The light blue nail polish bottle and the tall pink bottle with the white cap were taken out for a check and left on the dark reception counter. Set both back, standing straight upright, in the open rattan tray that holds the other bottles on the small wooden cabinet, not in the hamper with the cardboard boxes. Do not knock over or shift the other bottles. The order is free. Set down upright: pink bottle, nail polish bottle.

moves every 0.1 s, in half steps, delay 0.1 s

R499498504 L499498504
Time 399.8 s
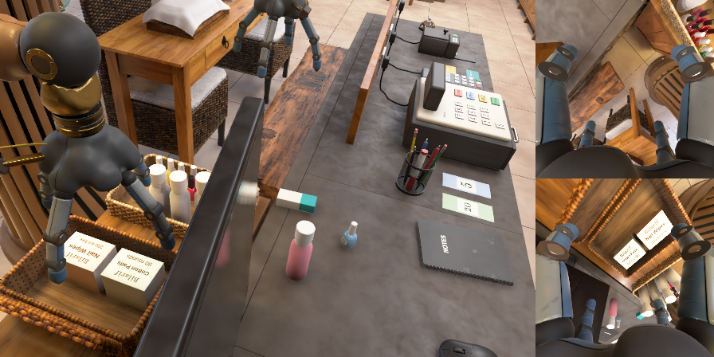C541 R444623365500600500534500594195t500390679i609500679m500609679r391500679e343557392 L514608504500600500466500406195t500610679i610500679m500390679r390500679e467545597

R499490504t500506500i494500500m500494500r506500500
R499476504t500512500i489500500m500489500r511500500
R500458506499504498500t500511500i489500500m500489500r511500500
R505444512499506498500t500508500i489500500m500489500r511500500
R513432525501506496500t500505500i489500500m500489500r511500500
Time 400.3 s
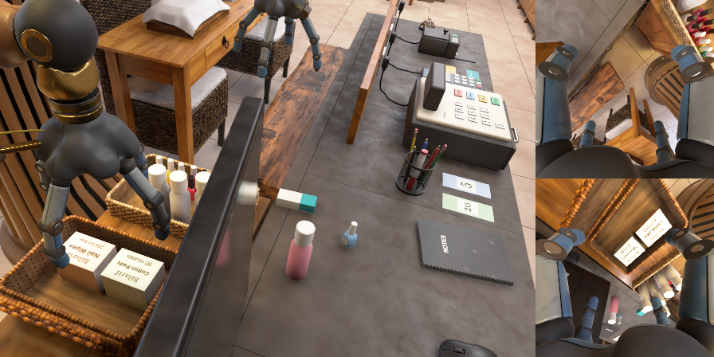C541 R445615366501600500536500593173t500403679i596500679m500596679r404500679e343557392 L514608504500600500466500406195t500610679i610500679m500390679r390500679e467545597

R523426542501508496500t500505500i489500500m500489500r511500500
R534434560501510496500t500506500i489500500m500489500r511500500e530494492
R545450574502510494500t500507500i489500500m500489500r511500500e531476474
R549466581502512494500t500508500i489500500m500489500r511500500e530466463
R551478586502512492500t500508500i489500500m500489500r511500500e538486484
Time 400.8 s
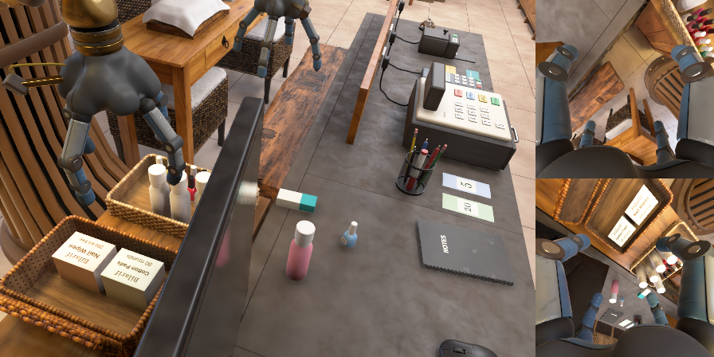C541 R455599382506600500545498589146t500413679i579500679m500579679r421500679e349552387 L515608504500600500466500406195t500610679i610500679m500390679r390500679e467545597

R553490587502514492500t500509500i489500500m500489500r511500500e546510514
R558496586500514492500t500509500i489500500m500489500r511500500e553518526
R563498584501514490500t500509500i488500500m500488500r512500500e556516527
R569498575501514490500t500509500i488500500m500488500r512500500
R577498565501516490500t500510500i488500500m500488500r512500500
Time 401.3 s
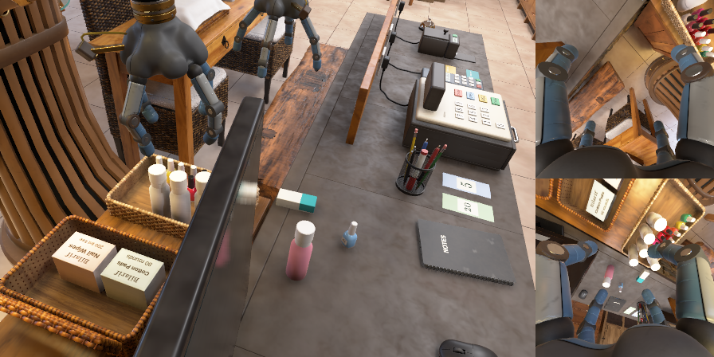C541 R473598404514599499556493582115t500428679i562500679m500562679r438500679e363556392 L514608504500600500466500406195t500610679i610500679m500390679r390500679e468545597

R584500554501516490500t500511500i487500500m500487500r513500500
R589500544501516490500t500512500i487500500m500487500r513500500
R593498532502516488500t500512500i487500500m500487500r513500500
R596498521500514487500t500513500i487500500m500487500r513500500
R597498510499514489500t500513499i487500499m500487499r513500499e575470508
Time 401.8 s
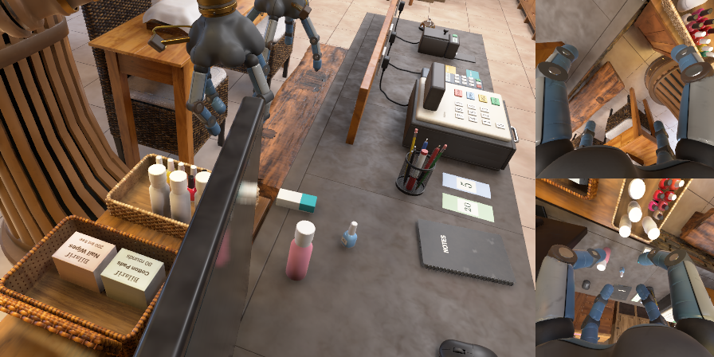C541 R499598415521598497568487573077t500446679i543500679m500543679r457500679e384553397 L515608504500600500466500406195t500610679i610500679m500390679r390500679e467545597

R598496502501514490500t500513499i488500499m500488499r512500499e576470512
R597496496502514488500t500513500i494500500m500494500r506500500e573474522
R598498492500514487500t500512500i496500500m500496500r504500500
R599498490499514489500i499500500m500499500r501500500
R600496488499512489500t500504498i489500496m500489496r511500496
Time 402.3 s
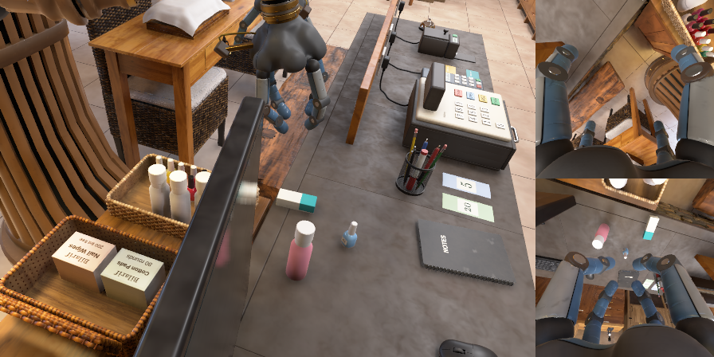C541 R527598414527596495576482563047t500466679i532500679m500532679r468500679e405544402 L515608504500600500466500406195t500610679i610500679m500390679r390500679e467545597

R598496488499512489500t500502500i499500500m500499500r501500500
R596496487498510491500t500504499i495500498m500495498r505500498
R593496488498508491500t500510496i489500494m500489494r511500494
R584494490498506493500t500499501i502500501m500502501r498500501
R569494492t500502499i497500499m500497499r503500499
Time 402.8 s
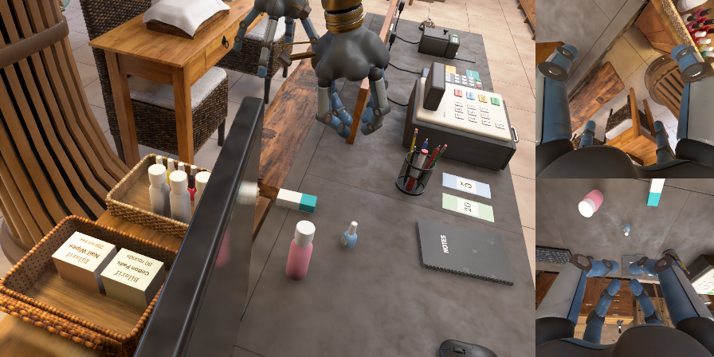C541 R554599412532595492580478556029t500473676i522500674m500522675r478500674e426530412 L515608504500600500466500406195t500610679i610500679m500390679r390500679e467545597

R550494492499502496500t500496502i509500504m500509504r491500504
R533496493t500499502
R516496494t500498502
hold
hold
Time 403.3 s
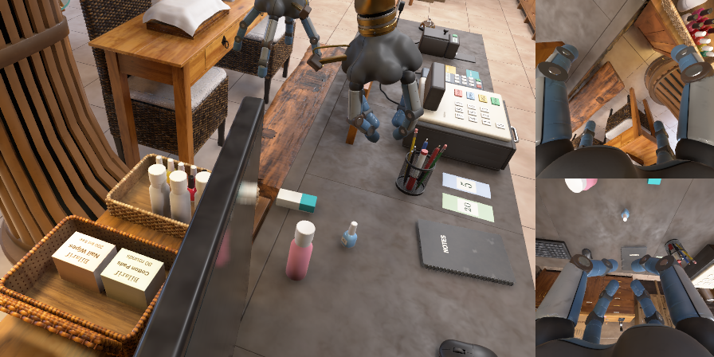C541 R563598411533594492580477555041t500469679i530500678m500530678r470500678e434522418 L515608504500600500466500406195t500610679i610500679m500390679r390500679e467545597

hold
hold
R498498499
L498500499
R496502501e511492505 L498504499e504504495
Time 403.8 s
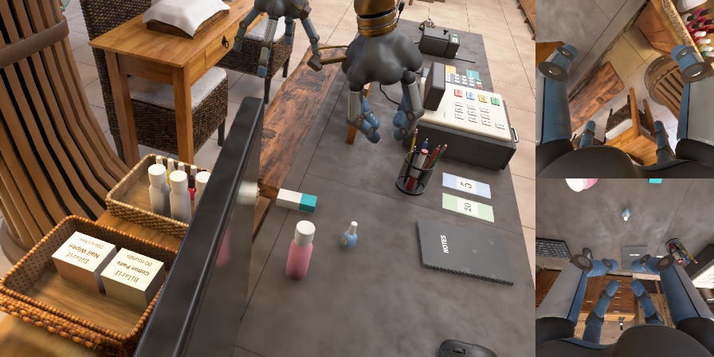C541 R563598410533594492580477555041t500469679i530500678m500530678r470500678e434522418 L515608504500600500466500406195t500610679i610500679m500390679r390500679e467545597

R496512501e511502505 L498514501e504514495
R496524499e512516510 L496524501e504524495
R496532501e512526510 L498532499e504532495
R496540501e509532511 L498540499e504538495
R496548501e511534514 L498548501e502542494
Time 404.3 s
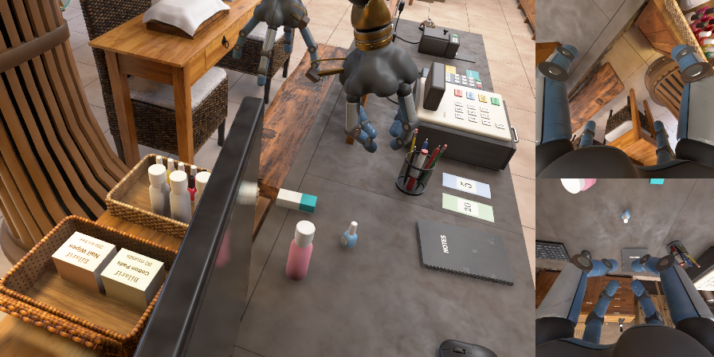C541 R563606410533594492580477555041t500469679i530500678m500530678r470500678e434529417 L515616504500600500466500406195t500610679i610500679m500390679r390500679e467553597

R496548501e512534514 L498550501e500542494
R496542501e511532512 L498542501e502540494
R496538501e511532512 L498538499e504538495
R496536501e511532512 L498538499e504538495
R496536501e510532509 L498536501e504538495
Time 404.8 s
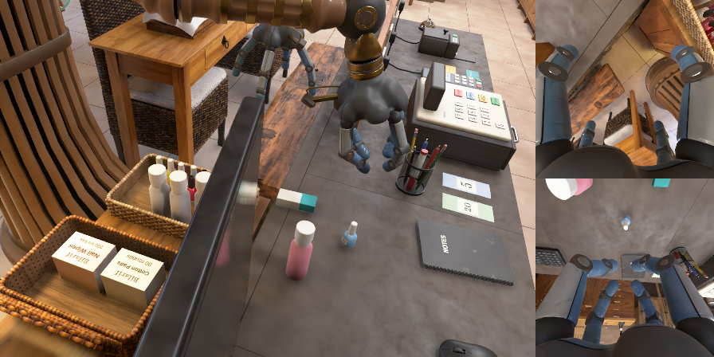C541 R563619410533594492580477555041t500469679i530500678m500530678r470500678e435541418 L515629504500600500466500406195t500610679i610500679m500390679r390500679e467565597

R496538501e510532509 L498538501e504538495
R496540501e511532512 L498540499e504538495
R496538501e511532512 L498538499e504538495
R496534501e510532509 L498536499e504538495
R496536501e510532509 L498538501e504538495
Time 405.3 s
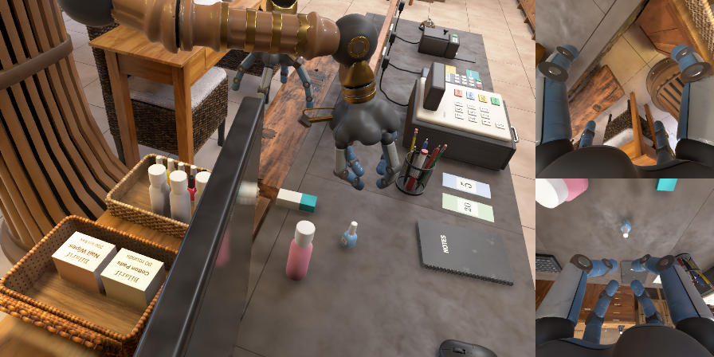C541 R563630410533594492580477555041t500469679i530500678m500530678r470500678e435552417 L515640504500600500466500406195t500610679i610500679m500390679r390500679e467576597

R496538501e511532512 L496540501e504538495
R498536501e511530512 L498536499e504536495
R496536501e511530512 L498536499e504536495
R496534499e510530509 L498534501e504536495
R496536501e510532509 L498538501e504538495
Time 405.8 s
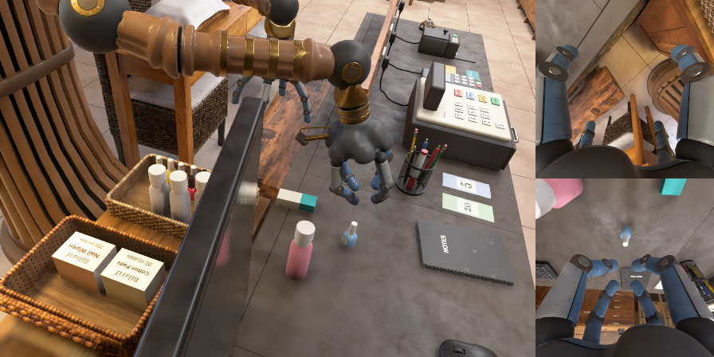C541 R563641410533594492580477555041t500469679i530500678m500530678r470500678e435563418 L514651504500600500466500406195t500610679i610500679m500390679r390500679e467587597

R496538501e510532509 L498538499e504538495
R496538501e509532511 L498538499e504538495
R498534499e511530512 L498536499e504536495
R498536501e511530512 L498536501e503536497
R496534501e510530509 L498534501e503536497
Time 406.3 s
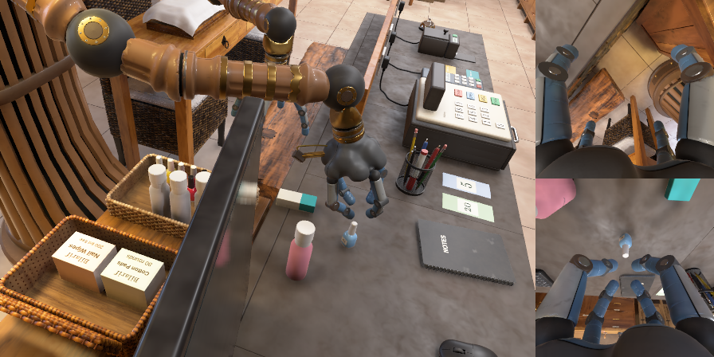C541 R563652410533594492580477555041t500469679i530500678m500530678r470500678e435574418 L515662504500600500466500406195t500610679i610500679m500390679r390500679e467598597

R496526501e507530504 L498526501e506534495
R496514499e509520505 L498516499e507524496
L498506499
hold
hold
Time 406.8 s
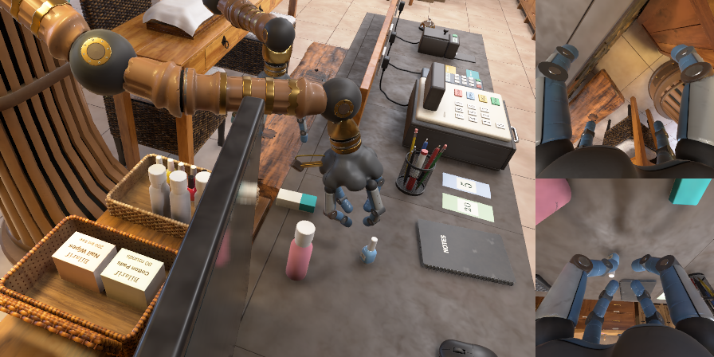C541 R563656410533594492580476555041t500469679i530500678m500530678r470500678e434579417 L515666504500600500466500406195t500610679i610500679m500390679r390500679e467603597

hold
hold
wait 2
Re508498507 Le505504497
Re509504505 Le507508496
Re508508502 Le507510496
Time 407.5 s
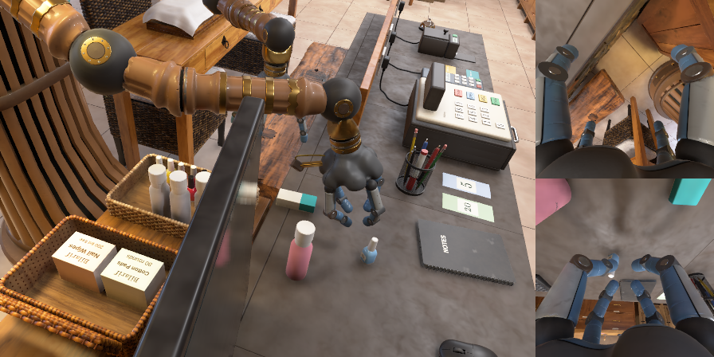C541 R563656410533594492580477555041t500469679i530500678m500530678r470500678e434581416 L514666504500600500466500406195t500610679i610500679m500390679r390500679e468604597

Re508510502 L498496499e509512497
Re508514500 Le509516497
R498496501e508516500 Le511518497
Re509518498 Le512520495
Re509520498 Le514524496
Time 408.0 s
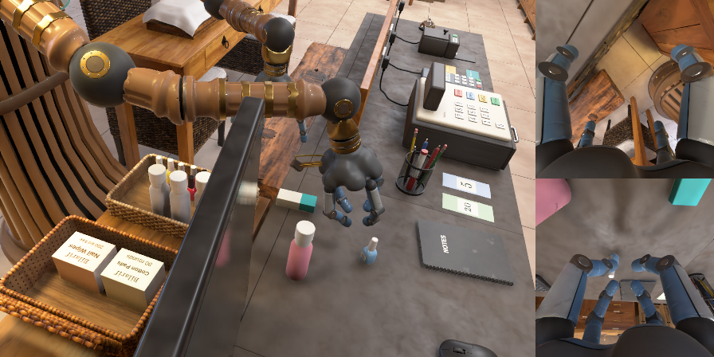C541 R563656410533594492580476555041t500469679i530500678m500530678r470500678e434586414 L514666504500600500466500406195t500610679i610500679m500390679r390500679e470609598

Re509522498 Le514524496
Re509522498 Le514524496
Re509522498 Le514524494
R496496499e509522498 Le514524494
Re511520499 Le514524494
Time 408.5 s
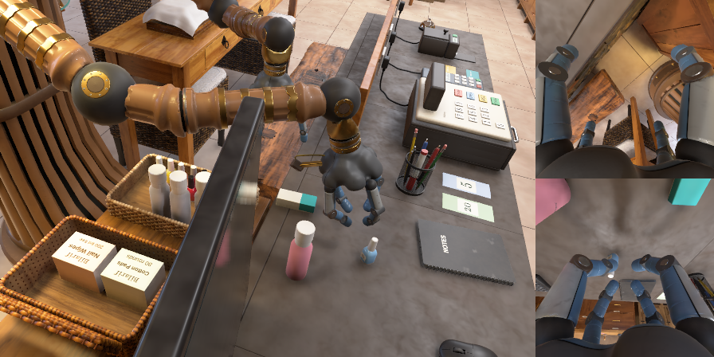C541 R563656411533594492580476555041t500469679i530500678m500530678r470500678e434594411 L514666504500600500466500406195t500610679i610500679m500390679r390500679e473616598

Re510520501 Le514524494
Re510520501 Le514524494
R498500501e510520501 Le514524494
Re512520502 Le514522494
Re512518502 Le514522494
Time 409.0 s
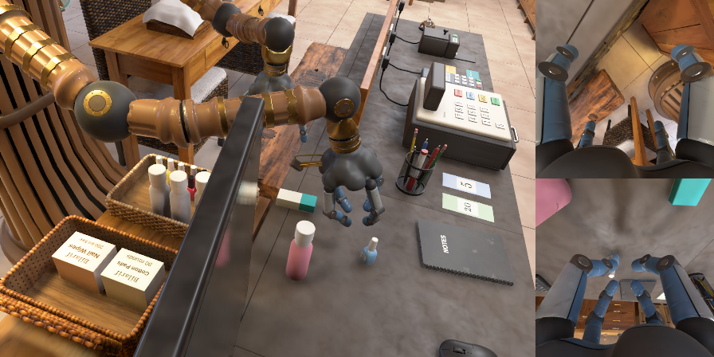C541 R563656410533594492580476555041t500469679i530500678m500530678r470500678e435602409 L514666504500600500466500406195t500610679i610500679m500390679r390500679e476623597

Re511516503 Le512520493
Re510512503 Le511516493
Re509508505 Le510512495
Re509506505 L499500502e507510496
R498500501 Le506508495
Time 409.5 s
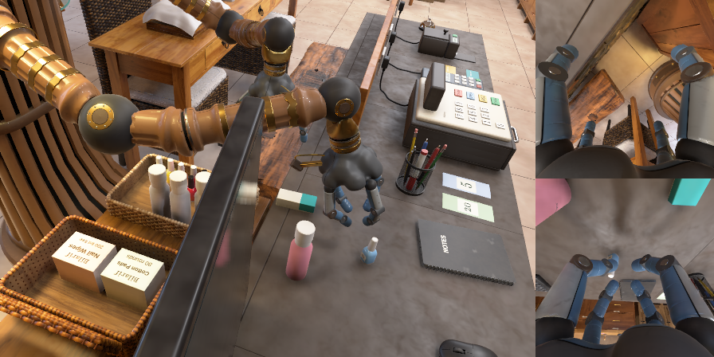C541 R563656410533594492580476555041t500469679i530500678m500530678r470500678e436606408 L514666504500600500466500406195t500610679i610500679m500390679r390500679e479628596

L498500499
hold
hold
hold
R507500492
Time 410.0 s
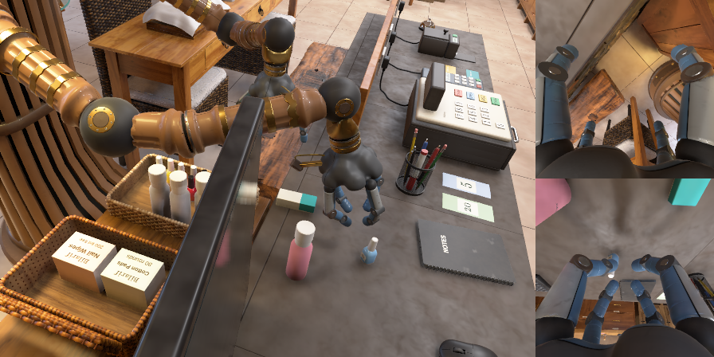C541 R563656410533594492580477555041t500469679i530500678m500530678r470500678e436607408 L514666504500600500466500406195t500610679i610500679m500390679r390500679e479628596

R516498480498500499500
R526498468497500497500
R533500460497500495500
R530518461497500495500
R524534468
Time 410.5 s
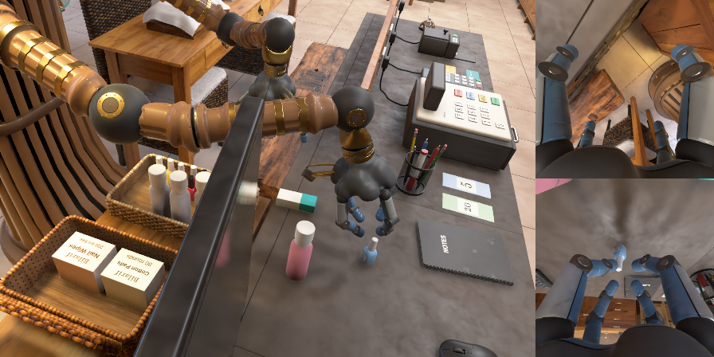C541 R571658402535593490579476556041t500469679i530500678m500530678r470500678e441600413 L514666504500600500466500406195t500610679i610500679m500390679r390500679e479628596

R512542483
R502536494
R496530501
R496522501
R496512501
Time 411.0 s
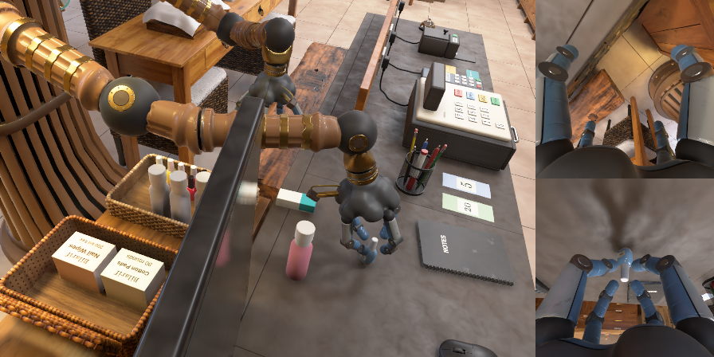C541 R573667399536593490579476556041t500469679i530500678m500530678r470500678e443601417 L514666504500600500466500406195t500610679i610500679m500390679r390500679e479628596

hold
R496498501
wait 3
R496496501
R493494502
hold
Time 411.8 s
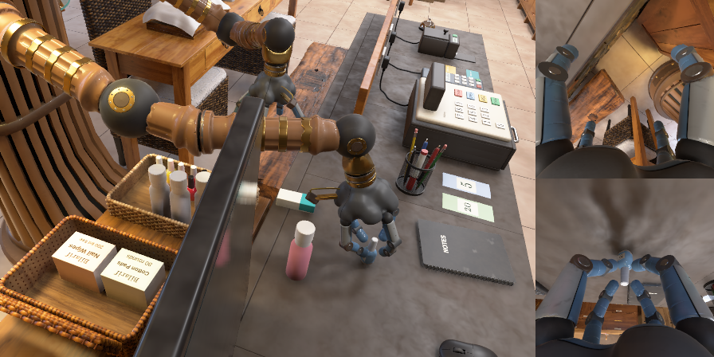C541 R572668399536593490579476556041t500469679i530500678m500530678r470500678e442601416 L514666504500600500466500406195t500610679i610500679m500390679r390500679e479628596

hold
hold
R496498499
R497498497t500503500i498500501m500498501r502500501
R497498497t500505500i496500501m500496501r504500501
Rt500505500i495500500m500495500r505500500
